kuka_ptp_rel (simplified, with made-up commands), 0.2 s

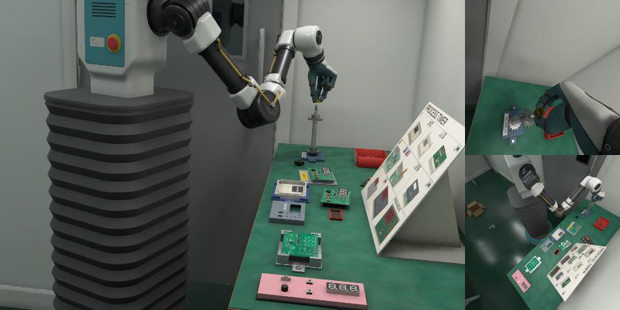R joints 27 25 108 19 -96 14, 523 -363 207, 0 0 -100, 99 -16 0, 13, tips 14 31 124, 24 59 125, 6 59 125, -10 43 56, -22 42 51. Torso joints 420. Base. Camera -1198 -1031 464, 84 48 -25, 50 -86 4

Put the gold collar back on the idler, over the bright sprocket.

PTP_REL {A1 -0.65, A2 -0.08, A3 -0.32, A4 -0.17, A5 0.93, A6 -0.07}
GRIP(0.1)
